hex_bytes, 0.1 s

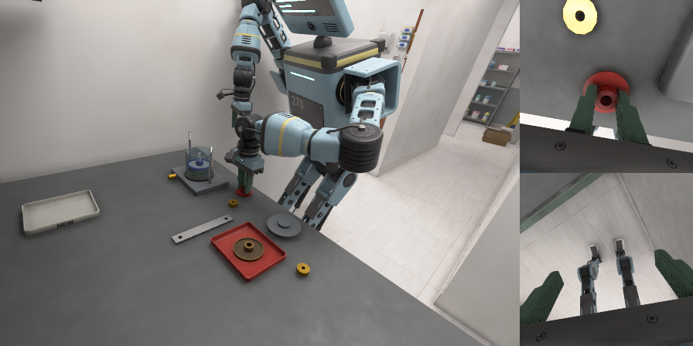R -49 343 1045, 0 100 0, -40 0 91, 110. L 0 438 733, 0 100 -1, -66 1 75, 24. Base. Camera 461, 5 46 89, 99 -12 0

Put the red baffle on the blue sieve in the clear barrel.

80080080080080080000081281A730800800800FFF800800800
